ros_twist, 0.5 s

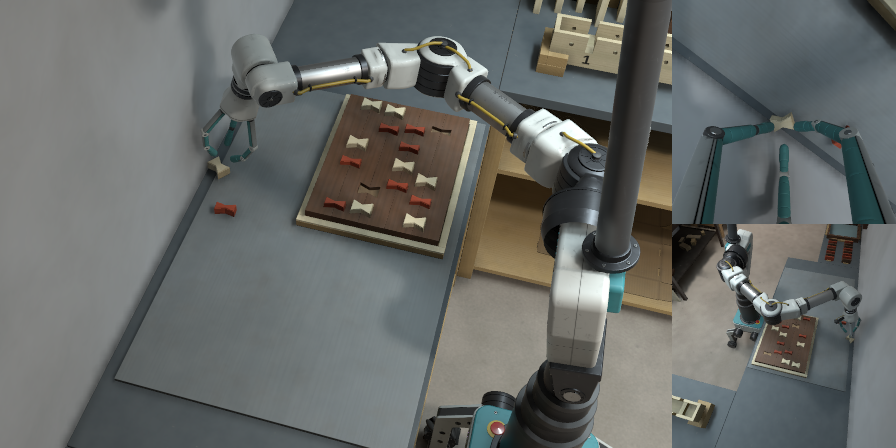R 812 -287 884, 28 0 -96, -14 99 -4, 34, tips 0 -24 199, 21 12 199, -20 12 200. Base. Camera 253 930 2259, 15 -61 -78, -96 -27 2

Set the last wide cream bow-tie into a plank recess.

twist: {linear: {x: 0.003, y: 0.002, z: -0.040}, angular: {x: 0.00, y: -0.01, z: 0.00}}
gripper: {position: 0.034}
thumb: {thumb_x: 0.000, thumb_y: 0.000, thumb_z: 0.000}
index: {index_x: 0.000, index_y: 0.000, index_z: 0.000}
middle: {middle_x: 0.000, middle_y: 0.000, middle_z: 0.000}
cmd_vel: {linear: {x: 0.000, y: 0.000}, angular: {z: 0.000}}
